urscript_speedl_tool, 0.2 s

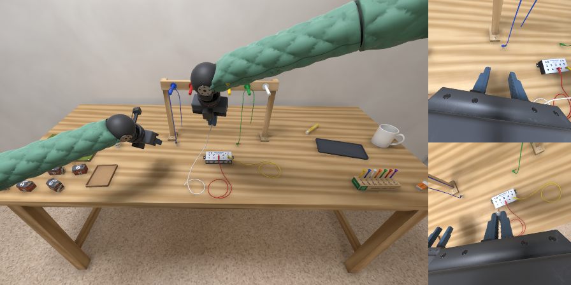R -5 392 615, 7 91 40, 98 1 -19, 7. L -247 507 646, 21 74 63, 95 0 -31, 40. Camera 645, 0 62 78, 100 0 0

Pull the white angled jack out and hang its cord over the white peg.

speedl(in_tool([0.129, 0.031, -0.240, 0.12, 0.38, -0.27]), a=5) # right
rq_move(255) # right
speedl(in_tool([0.000, -0.001, 0.000, 0.00, 0.00, 0.00]), a=5) # left
rq_move(162) # left
